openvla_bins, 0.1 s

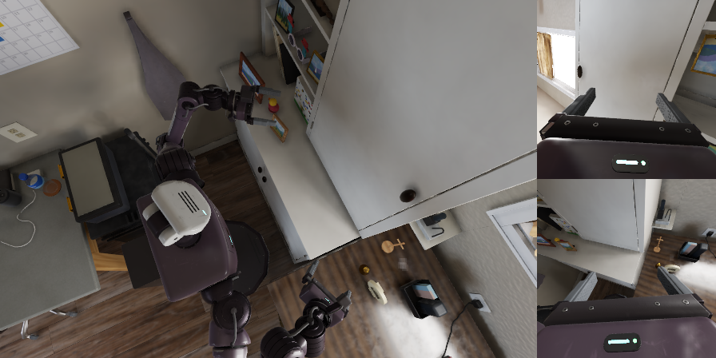R 176 283 850, 40 -31 86, 73 68 -10, 110. L 22 -235 998, 99 16 2, 13 -91 40, 110. Camera 1384, 0 -29 -96

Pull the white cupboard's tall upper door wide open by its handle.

128 128 128 128 128 128 255 128 128 128 128 128 128 255
